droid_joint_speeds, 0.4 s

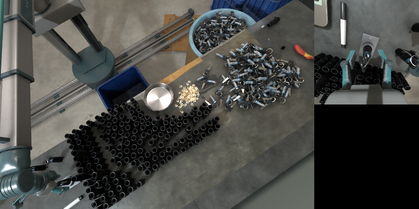R joints 14 91 251 251 -5 -84 59, 1002 -263 835, 9 -12 -99, -95 -30 -5, 58. Torso joints 555. Base. Camera 1170 219 1541, -32 7 -94, 52 85 -12

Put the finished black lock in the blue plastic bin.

[0.04, -0.03, 0.023, 0.023, 0.16, -0.17, 0.61, 0.39, 0.000, 0.000, 0.000, 0.000]
